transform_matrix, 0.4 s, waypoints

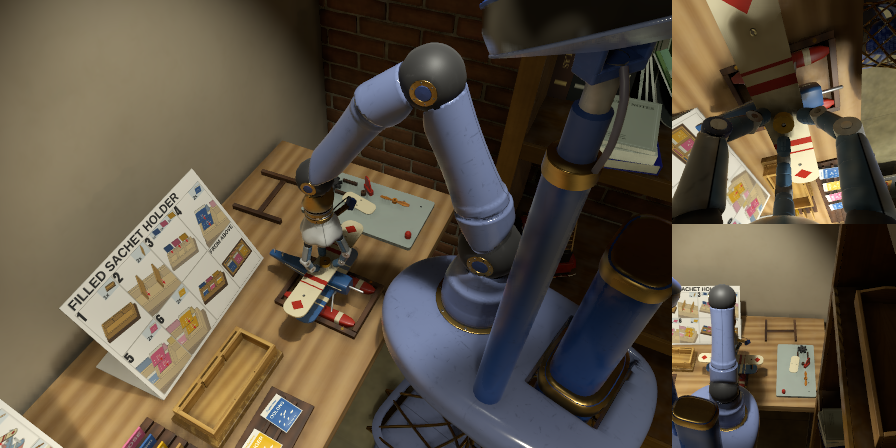R 381 108 140, -1 -1 -100, -83 56 1, 35, tips 0 -26 147, 22 12 147, -22 12 147. Base. Camera -171 614 1075, 48 -48 -74, -74 -67 -5
matrix: -0.555 -0.832 -0.014 0.381 -0.832 0.555 -0.005 0.108 0.012 0.009 -1.000 0.140; gripper: 0.035; thumb: 0.000 -0.026 0.147; index: 0.022 0.012 0.147; middle: -0.022 0.012 0.147
base: 0.000 0.000 0.000

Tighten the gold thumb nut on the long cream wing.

matrix: 0.133 -0.991 -0.006 0.381 -0.991 -0.133 -0.015 0.108 0.014 0.008 -1.000 0.138; gripper: 0.021; thumb: 0.000 -0.017 0.147; index: 0.016 0.010 0.147; middle: -0.015 0.009 0.147
